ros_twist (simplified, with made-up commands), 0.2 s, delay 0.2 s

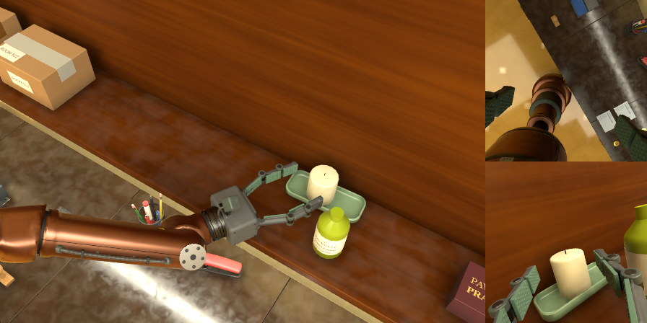R 517 -739 69, 26 -97 0, -97 -26 0, 84. L 507 -59 207, 0 0 -100, 0 -100 0, 138. Camera 10 -513 816, 62 -13 -78, -20 -98 0

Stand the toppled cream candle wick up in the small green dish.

right_twist: {linear: {x: -0.035, y: 0.123, z: 0.016}, angular: {x: 0.00, y: 0.00, z: 0.00}}
right_gripper: {position: 0.084}
left_twist: {linear: {x: 0.000, y: 0.000, z: 0.000}, angular: {x: 0.00, y: 0.00, z: 0.00}}
left_gripper: {position: 0.138}
